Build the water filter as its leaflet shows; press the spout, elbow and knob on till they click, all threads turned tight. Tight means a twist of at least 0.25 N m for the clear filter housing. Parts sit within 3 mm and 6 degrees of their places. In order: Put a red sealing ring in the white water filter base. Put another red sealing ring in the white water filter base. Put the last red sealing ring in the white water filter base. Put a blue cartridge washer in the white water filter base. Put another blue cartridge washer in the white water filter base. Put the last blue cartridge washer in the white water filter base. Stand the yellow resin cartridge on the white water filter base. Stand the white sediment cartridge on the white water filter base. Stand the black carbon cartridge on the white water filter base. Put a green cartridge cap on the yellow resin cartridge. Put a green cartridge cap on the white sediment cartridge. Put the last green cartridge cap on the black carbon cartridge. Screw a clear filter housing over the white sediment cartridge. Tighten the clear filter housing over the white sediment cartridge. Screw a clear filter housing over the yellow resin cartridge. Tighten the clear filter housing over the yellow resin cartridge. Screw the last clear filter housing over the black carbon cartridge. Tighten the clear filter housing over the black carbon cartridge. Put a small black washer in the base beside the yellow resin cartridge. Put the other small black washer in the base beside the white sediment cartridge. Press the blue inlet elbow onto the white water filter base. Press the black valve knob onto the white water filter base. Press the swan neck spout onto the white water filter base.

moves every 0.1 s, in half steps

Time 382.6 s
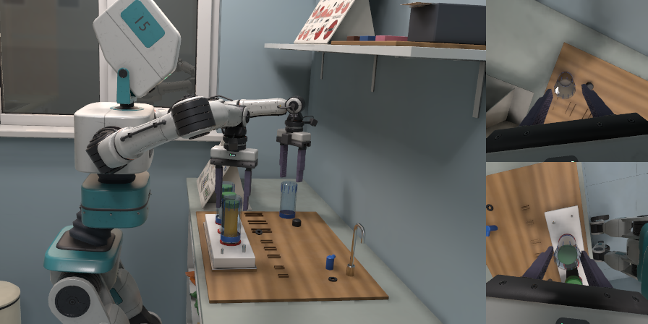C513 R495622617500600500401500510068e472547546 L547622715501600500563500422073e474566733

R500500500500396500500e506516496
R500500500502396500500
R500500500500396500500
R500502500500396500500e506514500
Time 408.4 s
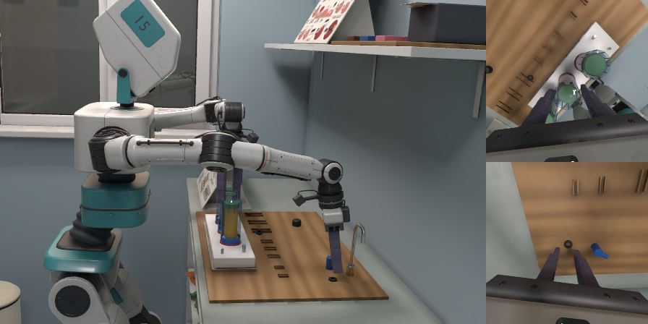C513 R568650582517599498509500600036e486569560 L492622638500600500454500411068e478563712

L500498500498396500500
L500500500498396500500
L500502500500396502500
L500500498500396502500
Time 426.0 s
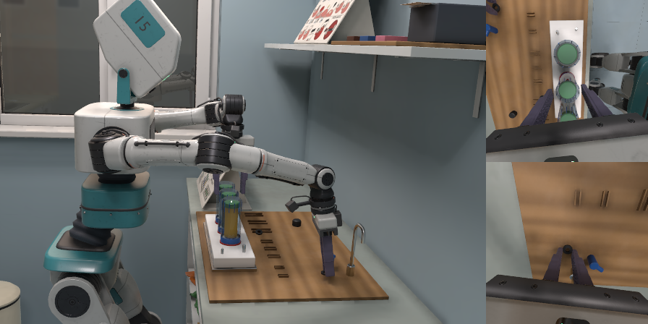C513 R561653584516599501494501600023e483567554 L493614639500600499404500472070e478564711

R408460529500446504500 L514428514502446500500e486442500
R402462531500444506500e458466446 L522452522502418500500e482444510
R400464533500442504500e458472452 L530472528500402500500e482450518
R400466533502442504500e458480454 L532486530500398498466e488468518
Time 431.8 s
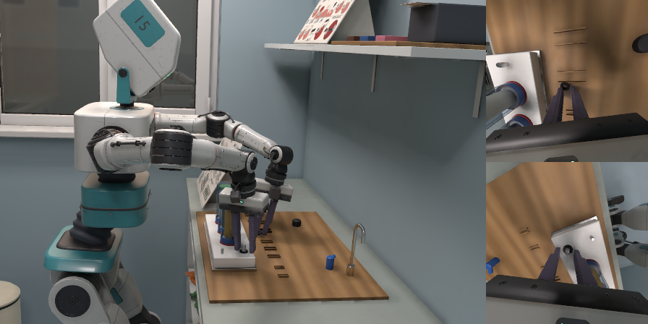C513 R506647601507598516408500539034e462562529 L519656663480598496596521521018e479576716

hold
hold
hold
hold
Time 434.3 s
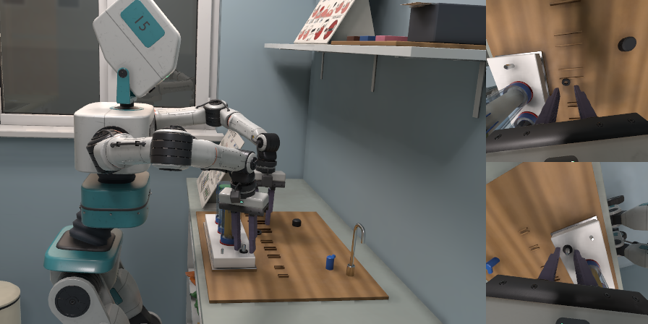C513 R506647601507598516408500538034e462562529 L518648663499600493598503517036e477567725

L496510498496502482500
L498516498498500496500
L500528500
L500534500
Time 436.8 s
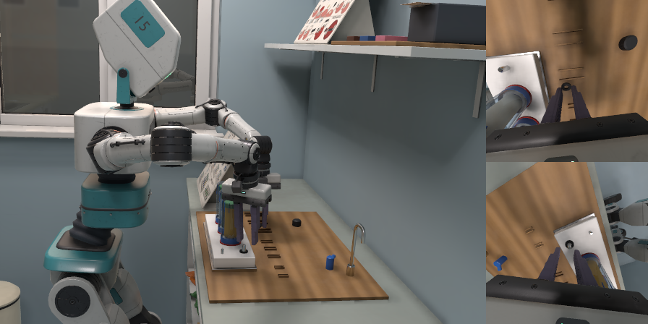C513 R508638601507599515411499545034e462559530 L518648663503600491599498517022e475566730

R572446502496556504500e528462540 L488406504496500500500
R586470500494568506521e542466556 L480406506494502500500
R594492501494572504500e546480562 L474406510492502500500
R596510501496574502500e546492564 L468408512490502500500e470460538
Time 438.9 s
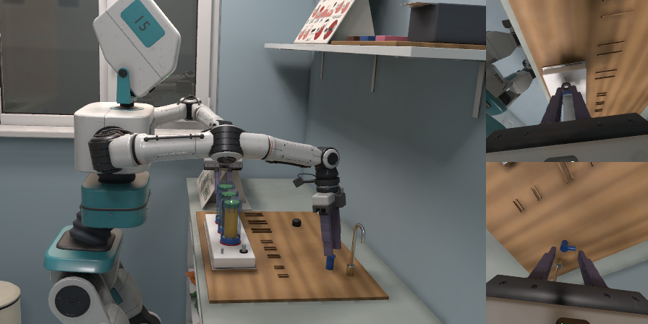C513 R568646602515599491550500587055e490567579 L488639674506591458599500513022e449569768

L500508500
L498516500
L500524500
L500530500
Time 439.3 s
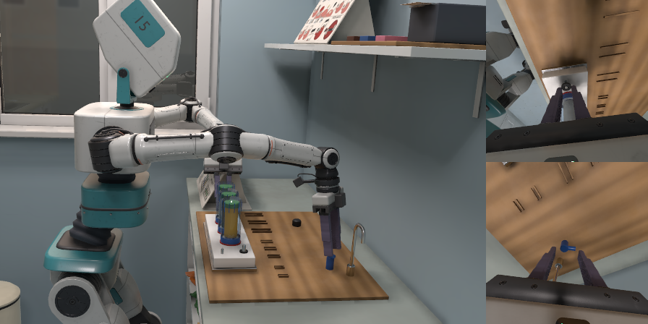C513 R568646602515599491550500587055e490567579 L488643674505591458599500513022e450570768

L500526500
L500518500
L500510500
L500504500
hold
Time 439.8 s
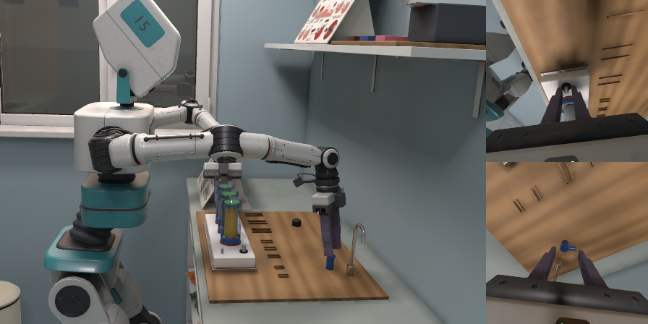C513 R568646602515599491550500587055e490567579 L487646674506591458599500513022e450572768

hold
R500510502500498500500 L500504500500500500512
R500522504500496500500
R500534502
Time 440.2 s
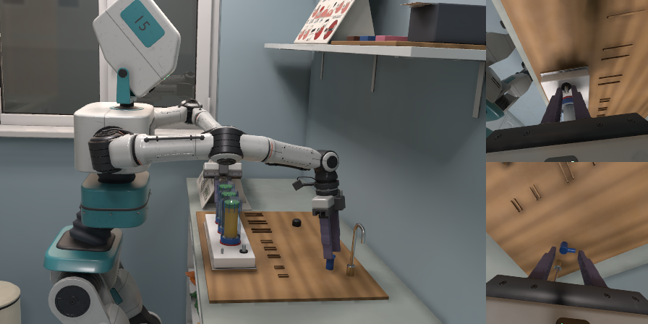C513 R568649603515599492548500587055e490568579 L487646674506591458599500513022e450572768

R502542500
R500536500
R500526502
R500512500
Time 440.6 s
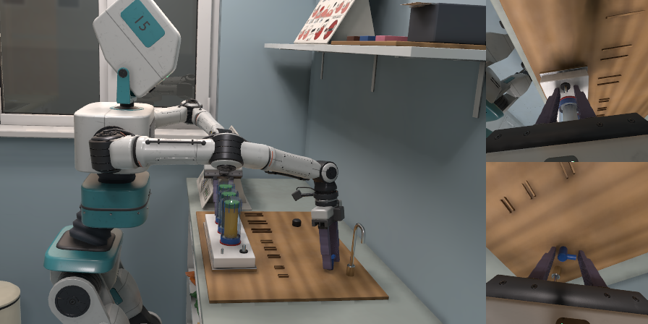C513 R568656603515599492548500588055e491573579 L488646674506591458599499513034e450572768

hold
hold
R500500500500500500474
hold
hold
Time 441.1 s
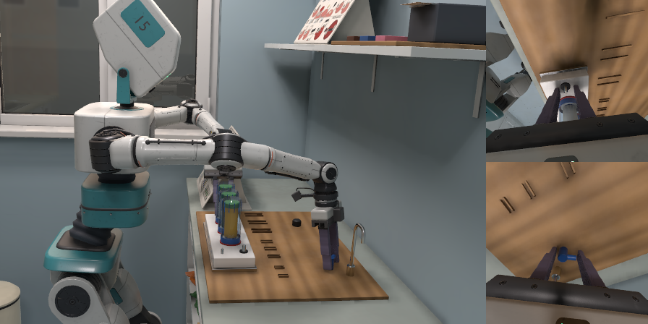C513 R568656603515599492548500588041e491573579 L488646674506591458599499513034e450572768

hold
hold
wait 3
R490486510500496500500 L496484500
R478472522500494500500 L500462502
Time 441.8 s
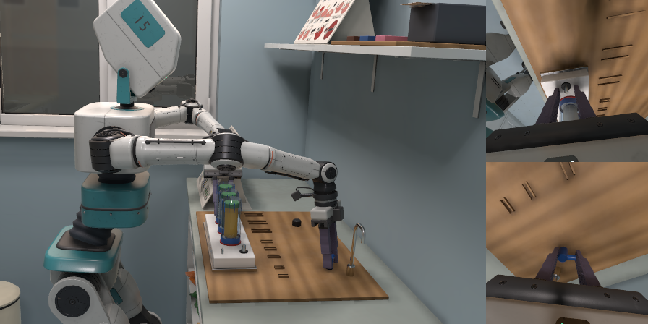C513 R567656604515599492547500588040e491571578 L488645674505591458599500513034e450572768

R460456538500492500500 L518438516504500502500
R444450552500488502500 L534428534510500502500
R438446558500486502500e486440488 L548430548512500502500e502460490
R434446562500486502500 L558440556516498502500
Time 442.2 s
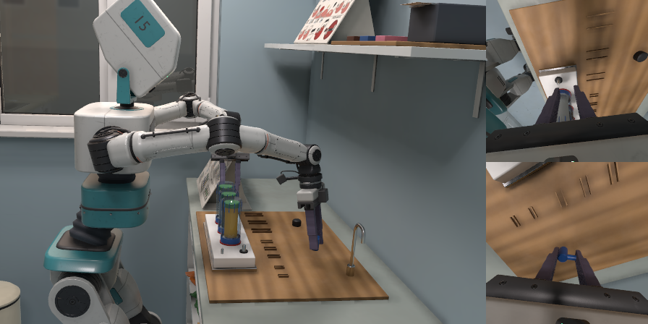C513 R558646612516598493541500591040e488559574 L493632679505593463599500513034e449565768

R432448564502486502500 L564448562518498502500
R432450564502486502500 L566452566518498504500
R434452564500484502500 L568458568520498504500
R434452566500484502500 L570462570520498502500
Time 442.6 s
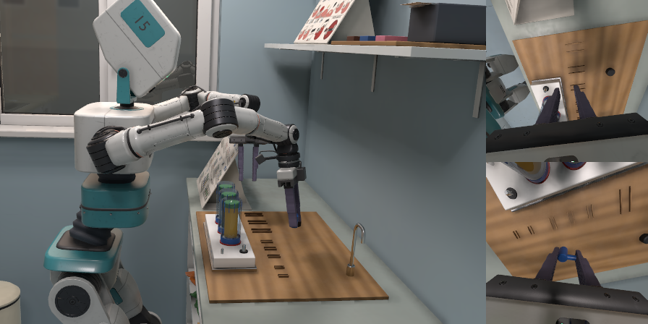C513 R541633629516599495529500596040e485549575 L509619695502597477599501514034e453559762

R432452564500486502500 L572466572520498500500
R432454564500486502500 L572468572520498500500
R430456566500484502500 L570470570520498502500e532474452
R432456566500484502500 L568474566520498502500
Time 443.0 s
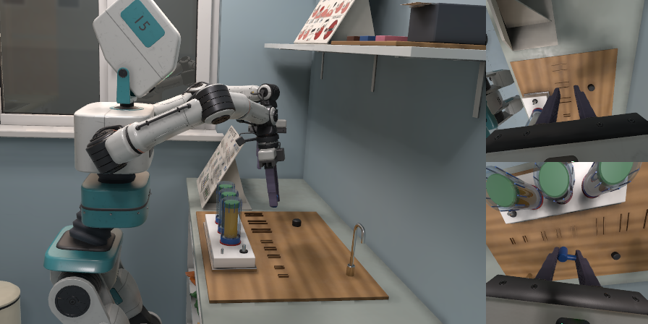C513 R526623643516599497517500599040e482541579 L525612711500600491599501516034e460554754

R430456566502484502500e484466534 L554480552518498500500
R430458566502484500500 L538488536512498498500
R430460568500484500500 L520494520508498498500
R428464568500484500500
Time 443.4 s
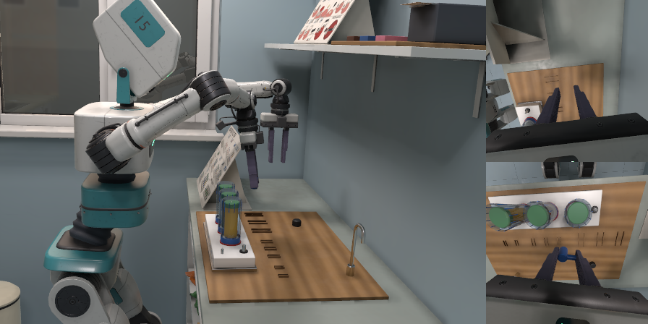C513 R510613658517599499505500600040e478534588 L533608719500600500598500517034e464552746

R430468568500484500500
R428472570500484502500
R428484572502484500500
R430506566502484500500
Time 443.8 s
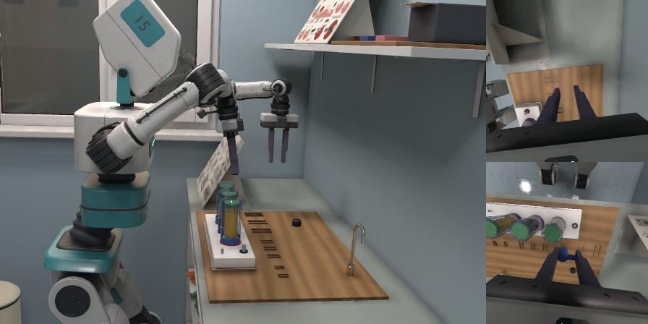C513 R494607674517599501492500600040e474531599 L534608720500600500598500517034e464552746

R454548542500490500500
R482586518
R496600504 L502502500
R500596500
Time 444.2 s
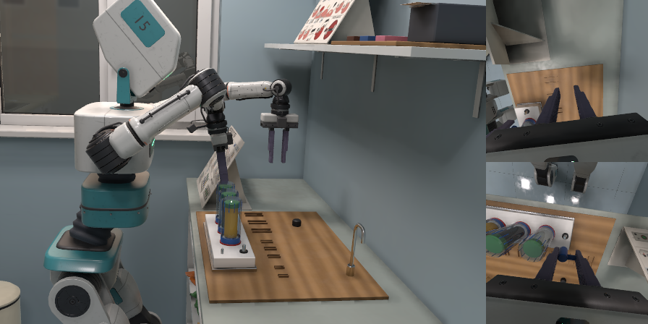C513 R488623680517599501488501599040e476536607 L534608719500600500598500517034e464552746

R500576500
R500552500
R500526500
hold
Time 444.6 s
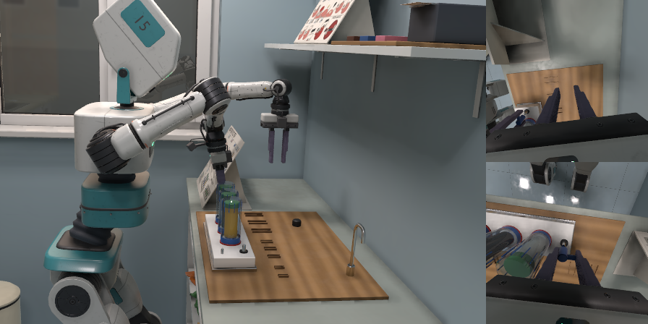C513 R488636680517599502488500599040e478541609 L534608720500600500598500517034e464552746

hold
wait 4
R502498500
hold
hold
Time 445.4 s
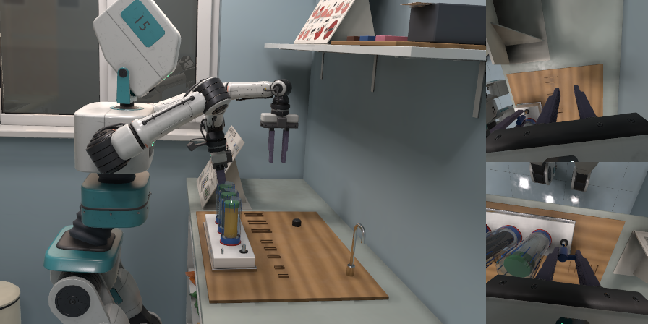C513 R488635680517599502488500599040e478540609 L534608720500600500598500517034e464552746

hold
R496502498500498500500
R494506496
R496512498
R500520500
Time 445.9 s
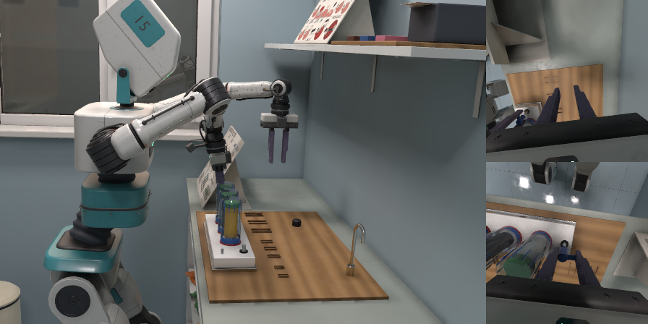C513 R487636679517599502487500599040e478541609 L534608720500600500598500517034e464552746

R500530500e500506508
R500536500
R500530500
R500522500
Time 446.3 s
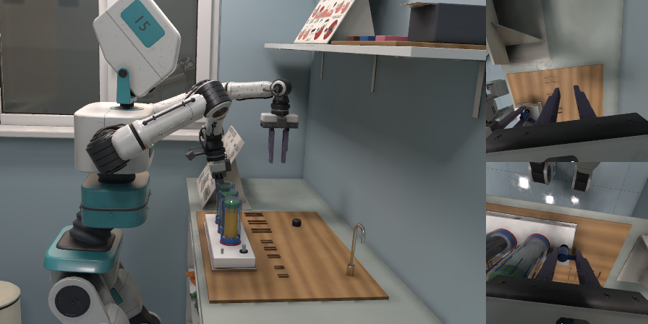C513 R487644679517599502487500599040e479543611 L534608720500600500598500517034e464552746

R500512500502500500500
R500504500
hold
hold
R500512500
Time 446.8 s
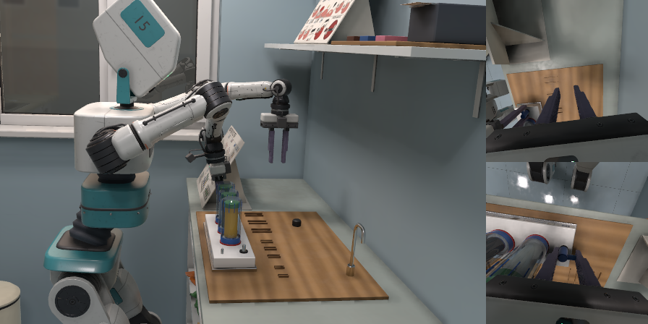C513 R487645679517599503487500599040e479543611 L534608720500600500598500517034e464552746

R502522500
R502532500
R504538500
R504540500
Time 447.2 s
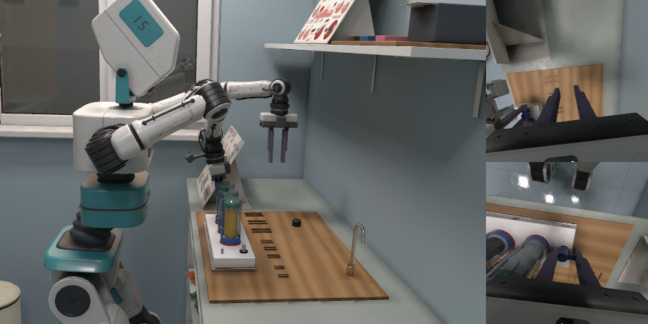C513 R487645679518598502488500599040e479544612 L533608719501600500598499517034e464552746

hold
hold
R502526500
R500512500
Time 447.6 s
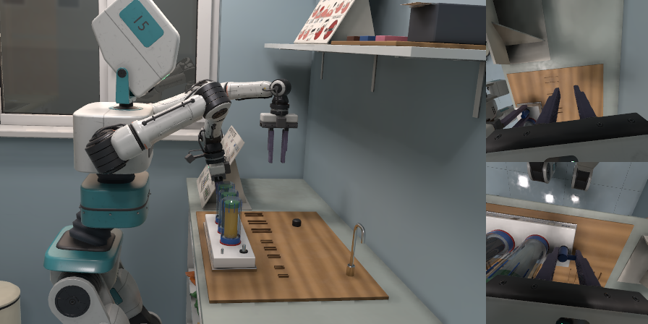C513 R487645679518598502488500599040e479544612 L533608719500600500598500517034e464553746

R500504500
R500498500
hold
R500496500
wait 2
R500496500500500502513
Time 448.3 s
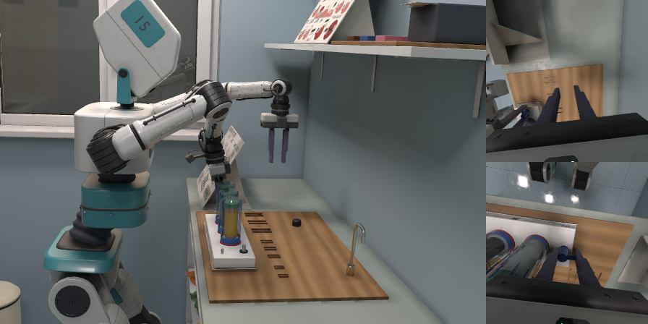C513 R487645679518598502488500599040e479543611 L534608720500600500598500517034e464552746

hold
hold
hold
hold
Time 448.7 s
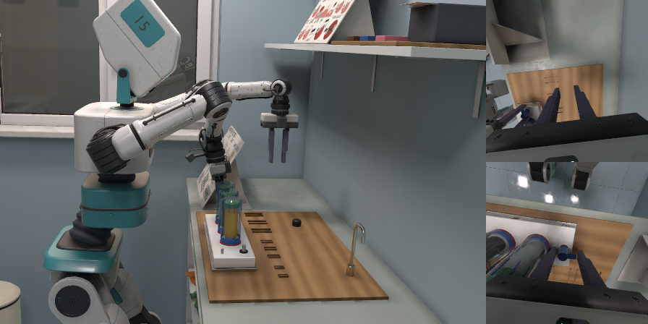C513 R488644679517598503488500599053e479543611 L534608719500600500598500517034e464552746

hold
L490500500500494500500
L470500498500480500500
L446500494500464500500
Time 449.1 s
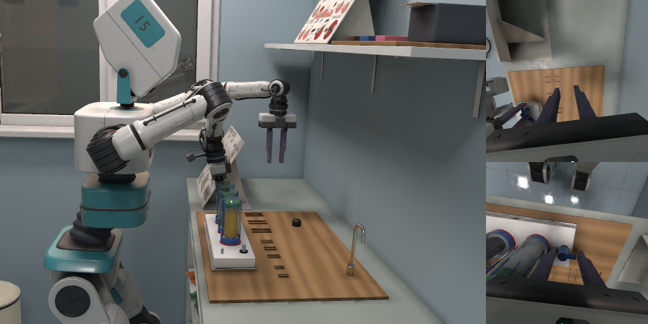C513 R488644679517599502488500599053e479544611 L531608719500600500597500524034e462552749

L420500492498446500500
L404500493498436500500
L398498491500432500500
L396500491500430502500e440488546
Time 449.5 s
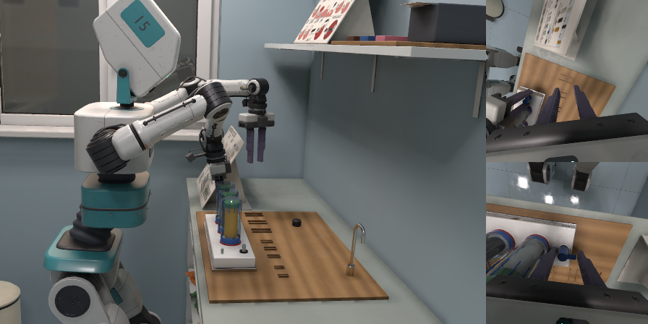C513 R487644679517599502488500599053e479544611 L511608717502600500576499565034e450550762

L394500491498428502500e440490542
L394500491498428502500e440494538
L394500491498430502500
R500490500 L396500491500430504500
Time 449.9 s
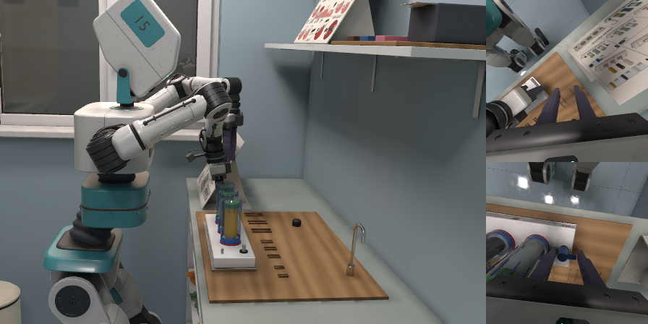C513 R487644679517599502488500599053e479544611 L487609715502600500532499595034e436549771

R500472500 L400500491500432504500
R500448500 L414500492498440502500
R500424498 L436498494498456502500
R502408500 L460498496500474502500e480496506
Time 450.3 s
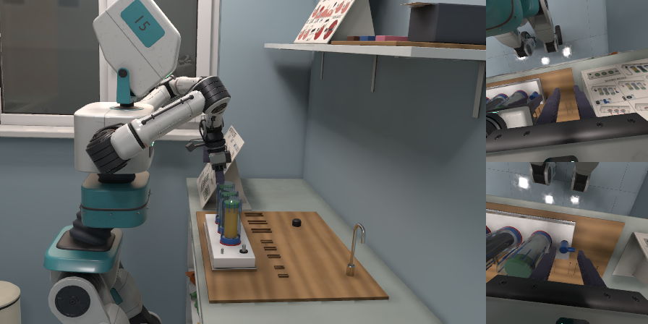C513 R487633679517599503488500599053e478539608 L469609714501600500488500599034e426550776

R506402500500498500500 L484500498500488502500e492492498
R520404504502494498500
R540414508502490496500
R564442512504484496500
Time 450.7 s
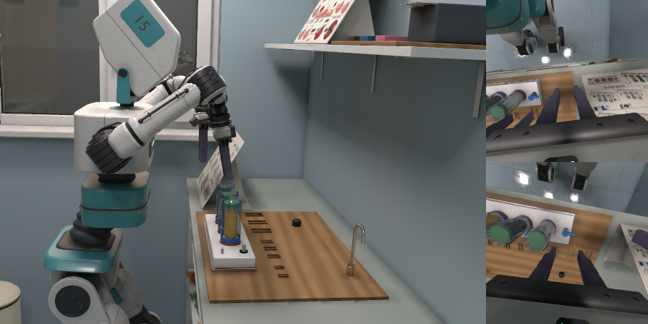C513 R492612680518598504483499599053e475532603 L466609714501600500483500598034e425550776

R586478518506478494500
R596512519506476490491
R594534519504476490500
R590548517504478490500
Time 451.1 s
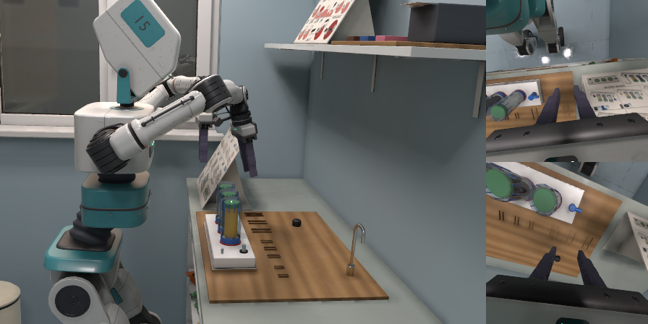C513 R512612684522597512466496594053e479540603 L467609714500600500483500598034e425550776

R586558518506480488500
R582562518506480488500
R580564516504480490500
R578566516504480490500
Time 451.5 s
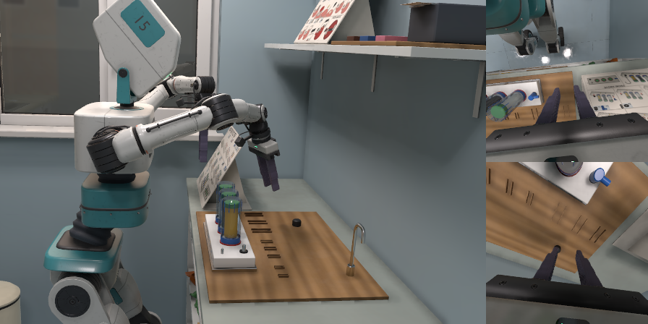C513 R530625687526595518451496587044e485552606 L467609714500600500483500599034e425550776

R576570516504480488500
R572570518504482488500
R570570516504484488500
R558560514504486490500
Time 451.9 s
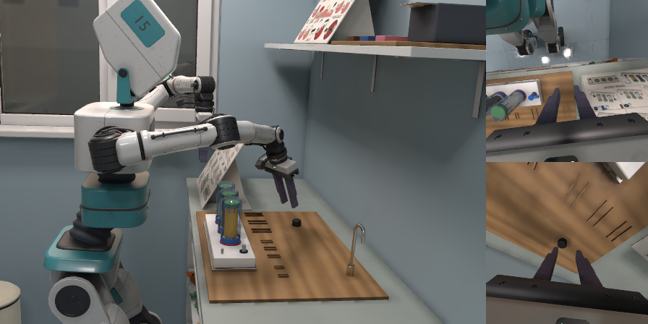C513 R547641691530592525439499580044e487567611 L467609714500600500483500599034e425549776

R544546510504490492500
R526528508502494494500
hold
hold
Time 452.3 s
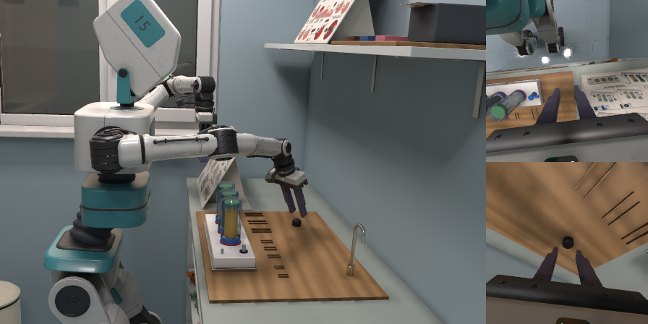C513 R553647692532591527435500576044e486574615 L467609714500600500483500599034e425549776

R500500500500500500500
hold
hold
R496510498
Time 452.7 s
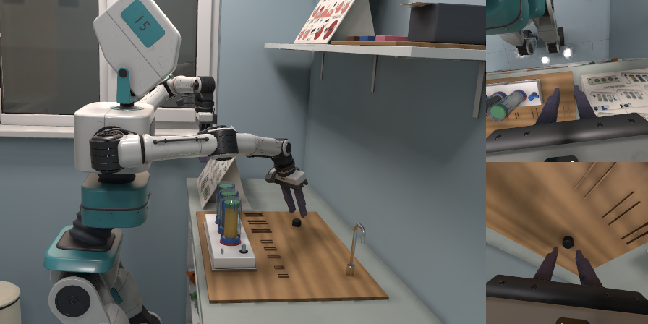C513 R553647692532591527435500576044e486574615 L467609714500600500483500599034e425550776

R496518496
R498528498
R500534500
R500530500
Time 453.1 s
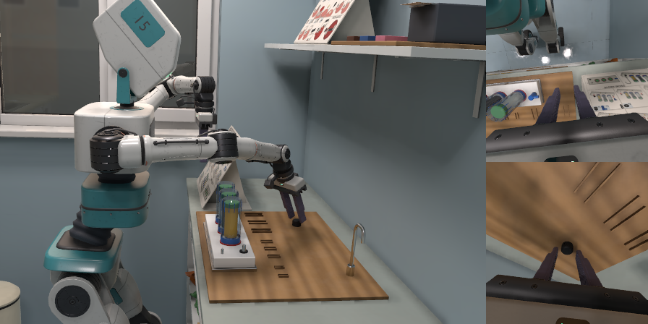C513 R553653692532591527435500576044e486577614 L467609714500600500483500599034e425550776

R500522500
hold
R500502500
R500500500500500500474
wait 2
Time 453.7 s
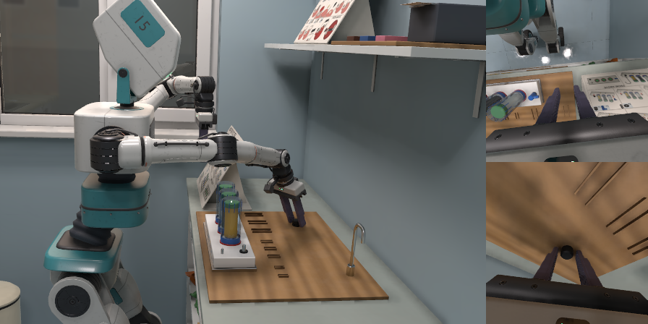C513 R553656692532591527435500576044e486579615 L467609714500600500483500599034e425550776

hold
hold
hold
hold
hold
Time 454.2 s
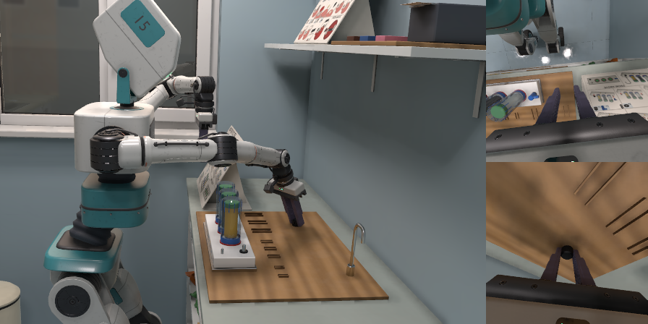C513 R552656692532591527435500576028e486579615 L467609714500600500483500599034e425550776

R492484488500498500500
R484466472500496500500
R472450452500494500500e516436424
R460442436500492502500
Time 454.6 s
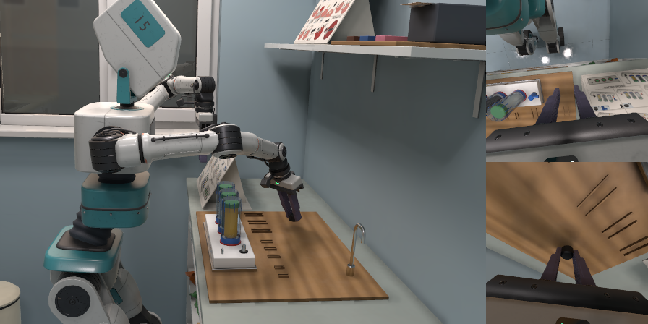C513 R548648684532590529433500574028e489570604 L467609714500600500483500599034e425550776

R452436428500490504500
R450438424498488504500
R450440422498488502500
R450440422498488502500
